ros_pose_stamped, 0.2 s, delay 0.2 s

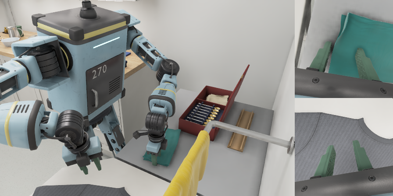R 305 -367 172, 1 21 -98, 71 69 15, 34. L 395 -85 14, -1 4 -100, -19 98 4, 47. Base. Camera 748 -717 750, -46 73 -50, 86 52 -2
right_pose: {position: {x: 0.3046, y: -0.3671, z: 0.1721}, orientation: {x: -0.382, y: -0.918, z: -0.097, w: 0.034}}
right_gripper: {position: 0.0343}
left_pose: {position: {x: 0.3949, y: -0.0849, z: 0.0141}, orientation: {x: 0.093, y: -0.995, z: -0.019, w: 0.003}}
left_gripper: {position: 0.0469}
base: {forward: 0.0000, left: 0.0000, turn_left: 0.000}

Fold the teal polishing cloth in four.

right_pose: {position: {x: 0.3046, y: -0.3671, z: 0.1720}, orientation: {x: -0.382, y: -0.918, z: -0.097, w: 0.035}}
left_pose: {position: {x: 0.3943, y: -0.0815, z: 0.0138}, orientation: {x: 0.093, y: -0.995, z: -0.019, w: 0.003}}
left_gripper: {position: 0.0359}
base: {forward: 0.0002, left: 0.0000, turn_left: 0.000}
